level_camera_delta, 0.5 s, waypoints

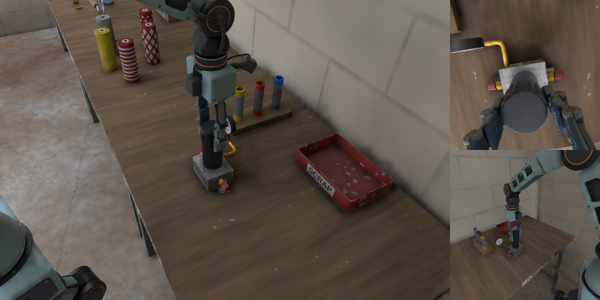R -21 521 606, 0 100 0, 55 0 -84, 53. Base. Camera 662, 1 68 73, 100 -2 0

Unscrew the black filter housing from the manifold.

R499499502500384500484 B500500500
